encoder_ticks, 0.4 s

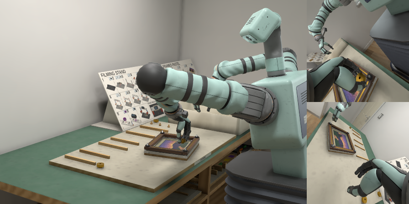R joints 89 103 -82 122 124 -46 -7, 458 -289 131, 0 0 -100, 64 77 0, 35, tips 12 16 105, 17 63 105, 3 63 105. L joints 105 72 -96 129 121 -41 -19, 376 85 95, 1 1 -100, 10 99 1, 20, tips 12 -23 104, 17 -56 105, 3 -56 105. Torso joints 175. Base. Camera -305 1499 560, 49 -85 -20, -86 -50 4
3056,3222,1119,3437,3456,1519,1967,35,12,16,105,17,63,105,3,63,105,3243,2862,954,3521,3428,1579,1833,20,12,-23,104,17,-56,105,3,-56,105,175,0,0,2048

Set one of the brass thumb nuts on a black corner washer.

3056,3222,1119,3437,3456,1519,1967,34,12,16,104,17,62,105,3,63,105,3219,2844,960,3527,3430,1577,1798,6,14,-31,102,17,-50,103,3,-53,104,175,0,0,2048
